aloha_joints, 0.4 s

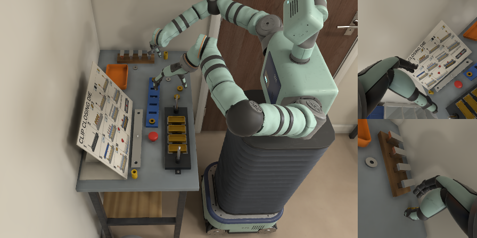R joints 66 68 -83 79 81 -93 123, 513 -484 80, -22 -10 -97, 47 -88 -2, 39, tips 13 14 105, 20 65 105, 6 65 106. L joints 118 54 -83 111 111 -96 115, 465 52 391, 0 0 -100, -100 0 0, 81, tips 13 10 103, 18 -89 104, 3 -90 105. Torso joints 288. Base. Camera 511 822 1195, -7 -61 -79, -100 4 5
[2.068, 0.936, -1.452, 1.946, 1.942, -1.679, 2.000, 1.00, 0.013, 0.010, 0.103, 0.018, -0.089, 0.104, 0.003, -0.090, 0.105, 1.146, 1.188, -1.441, 1.383, 1.416, -1.629, 2.144, 0.48, 0.013, 0.014, 0.105, 0.020, 0.065, 0.105, 0.006, 0.065, 0.106, 0.288, 0.000, 0.000, 0.000]

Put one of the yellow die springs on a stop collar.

[2.068, 0.937, -1.452, 1.946, 1.942, -1.679, 2.000, 1.00, 0.013, 0.010, 0.103, 0.018, -0.089, 0.104, 0.003, -0.090, 0.105, 1.114, 1.188, -1.460, 1.272, 1.544, -1.736, 2.251, 0.48, 0.013, 0.014, 0.105, 0.020, 0.065, 0.105, 0.006, 0.065, 0.106, 0.288, 0.000, 0.000, 0.000]
